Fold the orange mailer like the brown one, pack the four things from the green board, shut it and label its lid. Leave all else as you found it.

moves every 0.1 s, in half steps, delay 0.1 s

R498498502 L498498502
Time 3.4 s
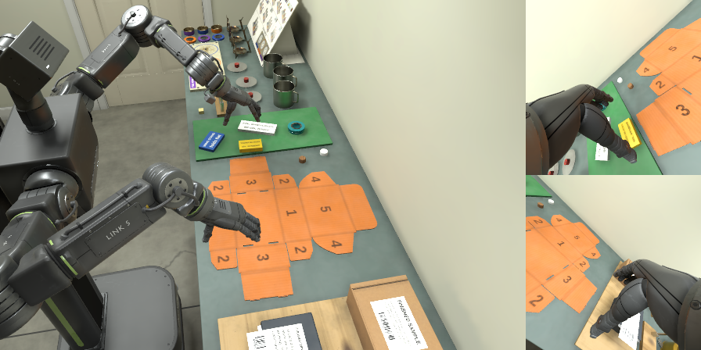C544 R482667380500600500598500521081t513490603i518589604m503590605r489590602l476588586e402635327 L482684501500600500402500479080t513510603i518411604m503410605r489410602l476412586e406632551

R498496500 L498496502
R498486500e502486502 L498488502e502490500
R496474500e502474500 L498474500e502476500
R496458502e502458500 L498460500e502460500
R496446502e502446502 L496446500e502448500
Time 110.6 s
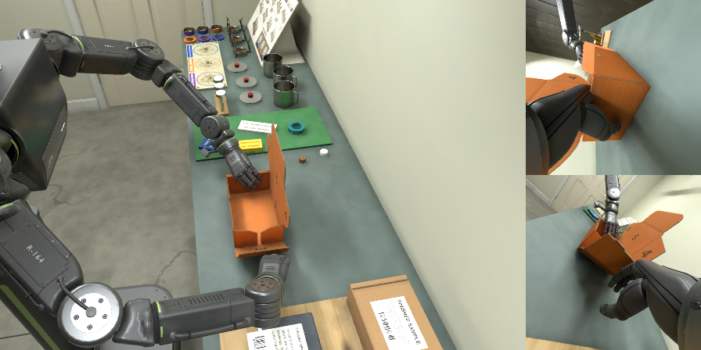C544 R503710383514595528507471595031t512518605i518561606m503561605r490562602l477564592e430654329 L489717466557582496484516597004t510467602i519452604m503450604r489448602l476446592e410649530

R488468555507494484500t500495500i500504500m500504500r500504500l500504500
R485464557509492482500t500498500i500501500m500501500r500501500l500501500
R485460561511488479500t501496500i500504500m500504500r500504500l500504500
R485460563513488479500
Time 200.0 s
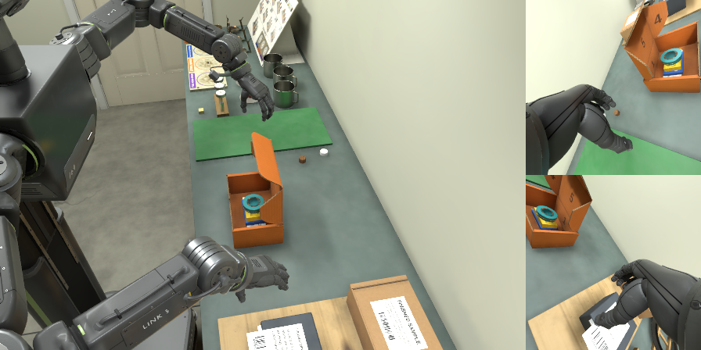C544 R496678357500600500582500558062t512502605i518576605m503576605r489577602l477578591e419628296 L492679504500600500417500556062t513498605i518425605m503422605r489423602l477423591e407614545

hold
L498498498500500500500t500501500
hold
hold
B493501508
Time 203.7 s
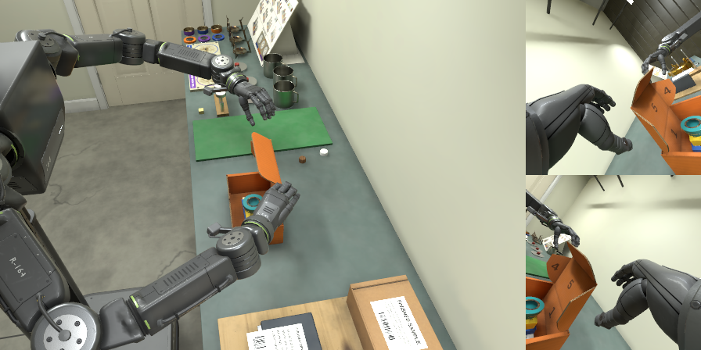C544 R506670405523572566543432559062t512502605i518576605m503576605r489577602l477578591e425652320 L496670481539572443450569553062t513498604i518424605m503424605r489423602l477423591e397642538

R500538572 L522540421490504490500e530582429
R494530554 L510534444e519556449
R493518530 Le509530470
hold
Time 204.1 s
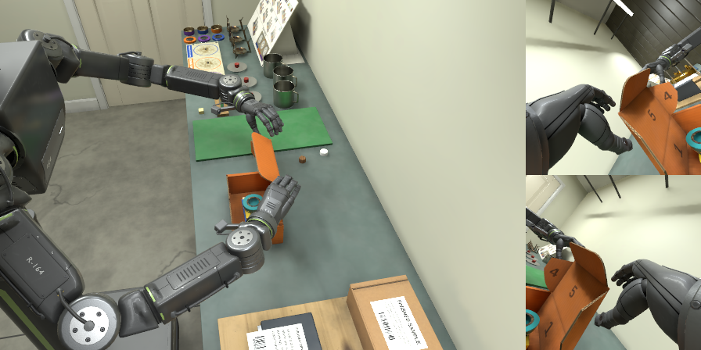C544 R507675415524565572539426555062t512502605i518576605m503576605r489577602l477578591e426662331 L500675470541566437456574550062t513498604i518424605m503424605r489423602l477423591e402656527

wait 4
L498498498
hold
R498496500
hold
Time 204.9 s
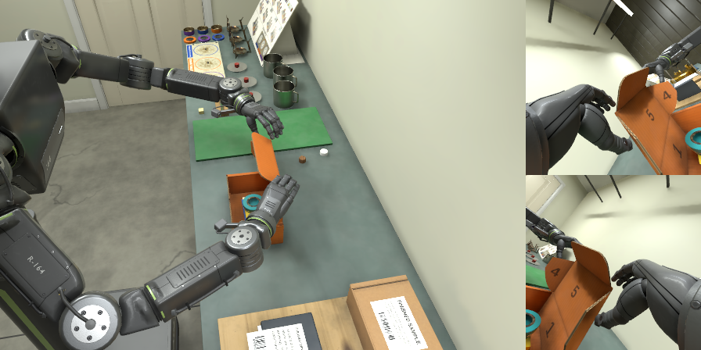C544 R507676416525565572539426554062t512502605i518576605m503576605r489577602l477578591e426663332 L501676469541566437456575550062t513498604i518424605m503424605r489423602l477423591e402657526

hold
hold
R484500512498500500500 L486502484496490508500
R473504523496500502500 L475504469492482514500e474514509
R463506533 L469506455492480514500
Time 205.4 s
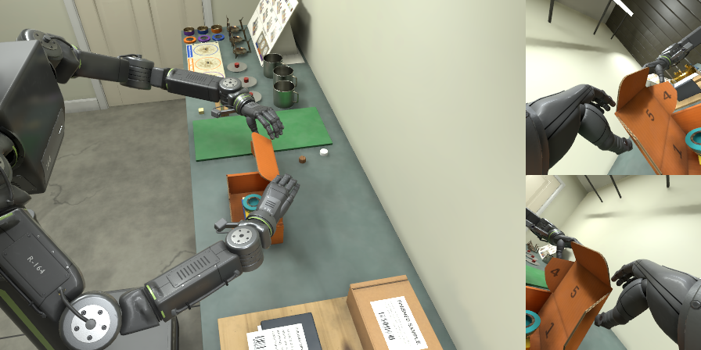C544 R507676416525565572539426555062t512502605i518576605m503576605r489577602l477578591e426662332 L500676468541566438455574549062t513498604i518424605m503424605r489423602l477423591e402657526

R459508535496498500500 L468506449
R457514527496488492500t501500500 L467512457502502498500
R452520513498478484500e484524510 L461518469506518488500
R452528503501470476500e477536519 L453526479505528478500
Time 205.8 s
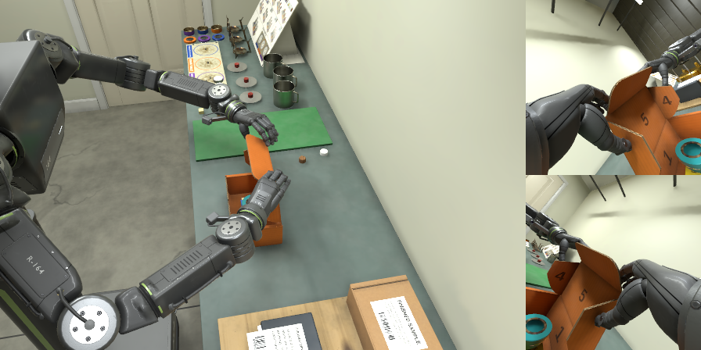C544 R501677421524567570538427557062t512502605i518576605m503576605r489577602l477578591e426662331 L496677462542567439447573543062t512498604i518424605m503424605r489423602l477423591e398659527

R450532497505468474500 L450532487503534472500
R452536493509466472500t502501500 L450538491501536470500t502500501
R456540489509464472500 L452542497499536470500
R461544483509462472500i500498501 L456544503499538470500t502499501
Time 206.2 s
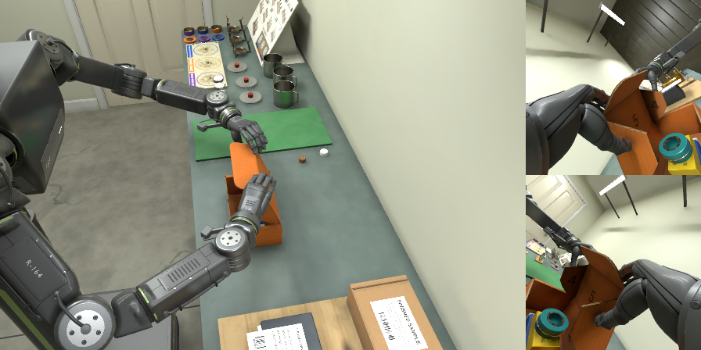C544 R494681422521563574519423561063t512502604i517578605m503576605r489577602l477578591e422668333 L489681459540564434464577553063t512498604i517422605m503424605r489423602l477423591e395665524

R467542479507464474500 L460544509499538472500
R477532483505472480500i500496501 L472532511501530478500t501498500i500504501m500501500r500505500l500503501
Lt500494500i500507501m500502500r500506500l500504501
R494506494i500495500 L492506504t500494500i500507501
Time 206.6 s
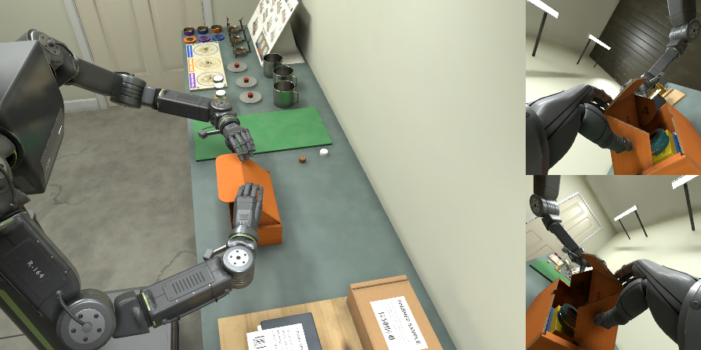C544 R488687419515558580496419559063t513502604i518579605m503576605r489577602l477578591e420672338 L483688460536558427487581557063t513498605i518421605m503424605r489424602l477423591e395669519

Lt500495500m500502500l500501500
Rt499500500i500496500 Lt500504500i500500499m500498500r500495500l499493498
Lt500505499
L496496500500498502500i500499500
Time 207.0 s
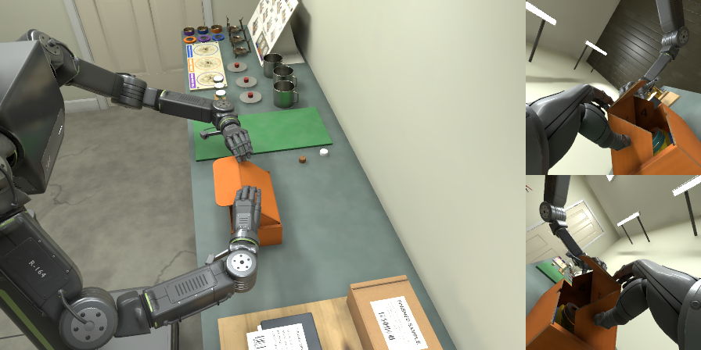C544 R488688419513557581493419558062t514502604i518576605m503576605r489577602l477578591e421672338 L482688460535557426491581558056t513493605i517424606m503425605r489428602l478429593e395670519

Rt499501500 L490478508506490510500
L482456517513480518500t500501500e468464559
L478442517517472526500e462444577
L480438511519468527500
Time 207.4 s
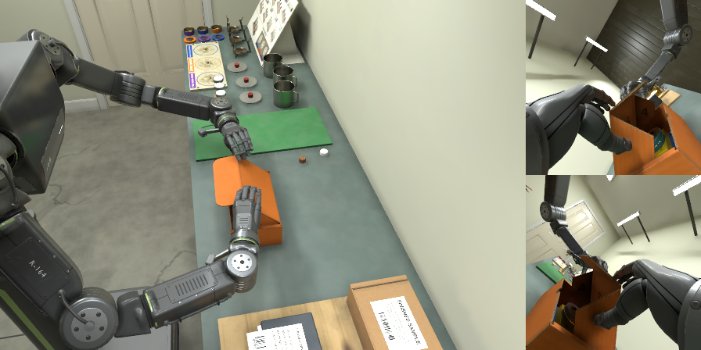C544 R488688419513557581493419558062t513502604i518576605m503576605r489577602l477578591e421672338 L481686461536561429485579560062t513498604i517423605m503423605r489423602l477422591e393668522

L484442502519466529500
Ri500498501 L488446494519466529500
L492448490519466529500
L494448490517466530500
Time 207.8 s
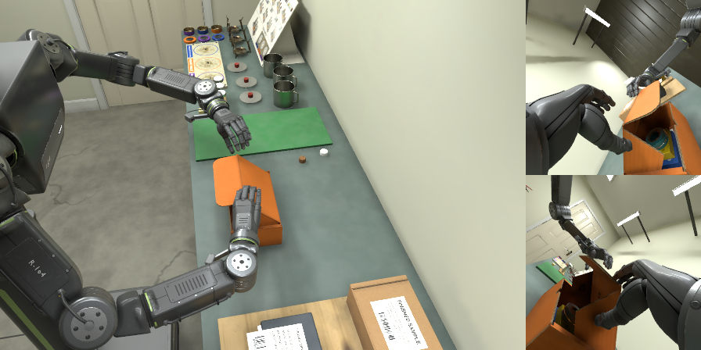C544 R488688419513557581493419558062t512502604i517576605m503576605r489577602l477578591e421672338 L479678463536574443463568563062t513498604i517423605m503423605r489423602l477422591e390656534

L494450492517468528500
L492454494515470528500e543352527
Ri501498500 L490460488515472528500e536392511
L493466480515470528500
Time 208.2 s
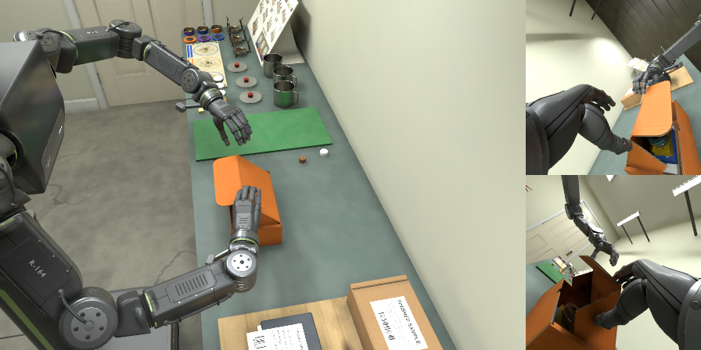C544 R488688419513557581493419558062t512502604i517576606m503576605r489577602l477578591e421672338 L478671462533584457442554561062t513498604i517423605m503423605r489423602l477422591e395635542

L497476466517466528500
Ri500498499 L505488450519462529500
L508498438519462529500
L508506428519462529500
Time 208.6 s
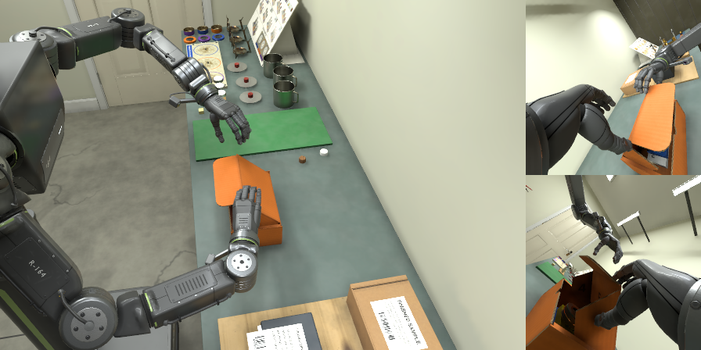C544 R488688419513557581493419558062t512502604i518576606m503576605r489577602l477578591e421672338 L477668458525592469426538555062t513498604i517423605m503423605r489423602l477422591e400629540

L506510424519464529500
L506512424521464529500
L506516424521466527500
Ri500498501 L506526424519468525500e585502403
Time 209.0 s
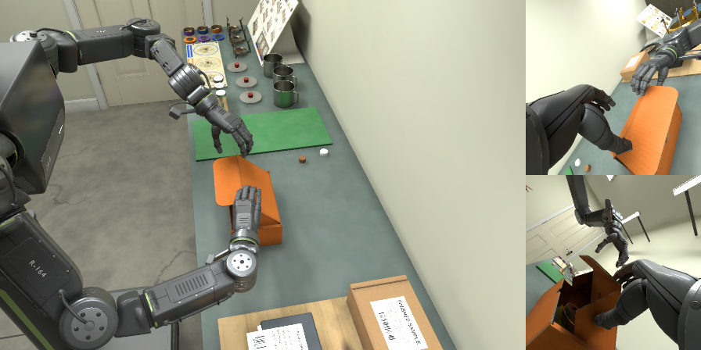C544 R488688419513557581493419558062t512502604i518576605m503576605r489577602l477578591e421672338 L479670447514598483411520542062t513498604i517423605m503423605r489423602l477422591e414632530

L506538430517474524500
L508548440513480518500
L507544458508486512500
L503530476
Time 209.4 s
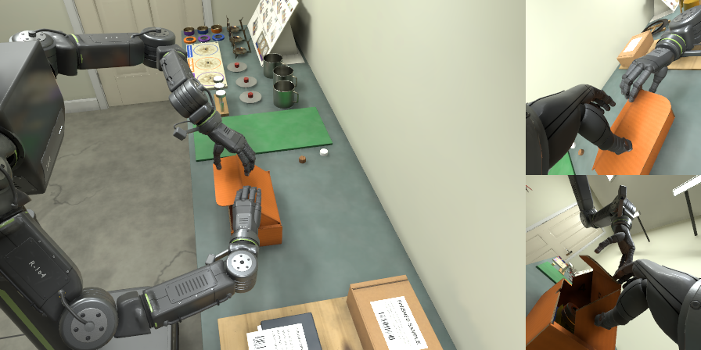C544 R488688418513557581493419558062t512502604i518577605m503576605r489577602l477578591e420672338 L480675436502600493404504529062t513498604i517423605m503423605r489423602l477422591e425633516

Ri501498500
hold
hold
Rt500499500
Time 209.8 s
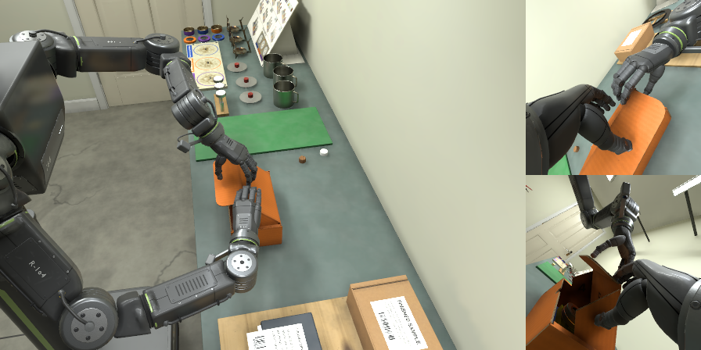C544 R488688418513557581493419558062t512502604i518577605m503576605r489577602l477578591e420672338 L480679433500600495403501526062t513498604i517423605m503423605r489423602l477422591e428635511

hold
L498502500502500506500
Rt500501500 L500508498506500516500e514486484
R506492492494502502500t500504500i500497500m500499500r500495500l500495501 L502514498509502524500e521470475
R519480475482506507500t500509500i499495500m500498500r500494500l500494501 L502516496511502530500e525458471
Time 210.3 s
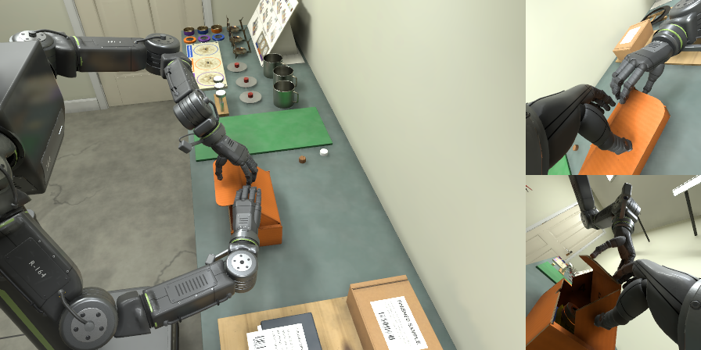C544 R488688419513557581493419558062t512502604i518577605m503576605r489577602l477578591e420672338 L480680433495600497403496526062t513498604i517423605m503423605r489423602l477422591e428634511

R541474473470510511500 L500514498509502526500e523460471
R560482484462514515500t500508500i500494500m500496500r500496500l500497500
R574492506458514517500t500498500i500499500m500498500r500501500l500502500 L498504500
R581504526456516517500 Li501501500
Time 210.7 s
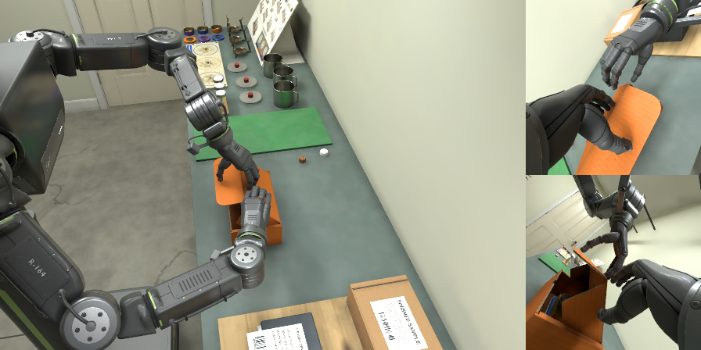C544 R494686415513569571500428569049t513511604i517571605m504573605r489570602l477571592e424667335 L480682432483599501405483526062t513498604i517423605m503423605r489423602l477422591e432629507

R585510538456516517500t500497500i500501500m500498500r500501500l500501500
R585516543456516515500i500499500
R574522552456516515500t500501500m499500500r500498500l500498500e576440578
R554532566456516515500t500507500i500496500m500499500
